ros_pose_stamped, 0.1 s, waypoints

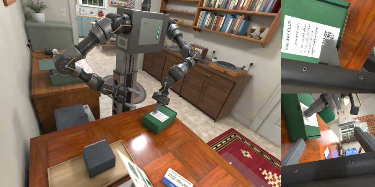R 337 -255 156, 84 53 -12, 14 1 99, 110. L 425 -145 82, 3 -35 -94, -100 -8 0, 0. Base. Camera 874 -783 668, -59 62 -52, 66 74 13
right_pose: {position: {x: 0.3370, y: -0.2551, z: 0.1563}, orientation: {x: 0.381, y: 0.644, z: 0.591, w: 0.300}}
right_gripper: {position: 0.1098}
left_pose: {position: {x: 0.4254, y: -0.1455, z: 0.0824}, orientation: {x: 0.724, y: -0.667, z: 0.130, w: 0.119}}
left_gripper: {position: 0.0000}
base: {forward: 0.0000, left: 0.0000, turn_left: 0.000}

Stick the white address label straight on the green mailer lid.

right_pose: {position: {x: 0.3374, y: -0.2556, z: 0.1551}, orientation: {x: 0.379, y: 0.644, z: 0.593, w: 0.300}}
left_pose: {position: {x: 0.4256, y: -0.1456, z: 0.0773}, orientation: {x: 0.724, y: -0.666, z: 0.131, w: 0.119}}
